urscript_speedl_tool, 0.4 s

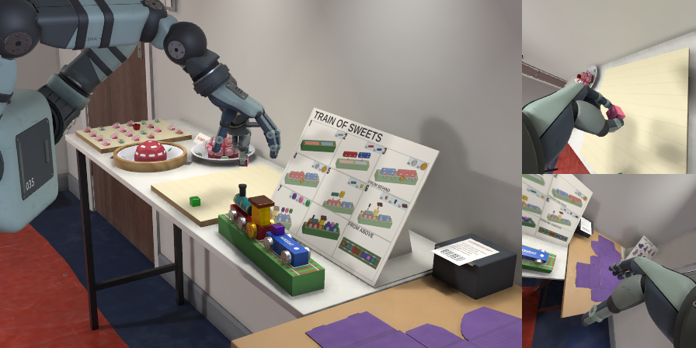R -24 357 1163, 0 100 0, 99 0 -13, 81, tips 13 -10 103, 18 89 104, 3 90 105, -11 90 102. L -40 564 1740, 0 100 1, -11 1 -99, 9, tips 13 -24 104, 13 -53 105, 6 -38 53, -8 -34 48. Base. Camera 685, 0 33 95, 100 -1 0

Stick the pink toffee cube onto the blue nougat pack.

speedl(in_tool([0.000, 0.000, 0.000, 0.00, 0.00, 0.00]), a=5) # right
rq_move(0) # right
set_thumb([0.000, 0.000, 0.000]) # right
set_index([0.000, 0.000, 0.000]) # right
set_middle([0.000, 0.000, 0.000]) # right
set_ring([0.000, 0.000, 0.000]) # right
speedl(in_tool([0.084, 0.214, -0.054, -0.01, 0.01, 0.56]), a=5) # left
rq_move(255) # left
set_thumb([0.000, 0.000, 0.000]) # left
set_index([0.000, 0.000, 0.000]) # left
set_middle([0.000, 0.000, 0.000]) # left
set_ring([0.000, -0.002, -0.002]) # left
set_base([0.000, 0.000, 0.000])
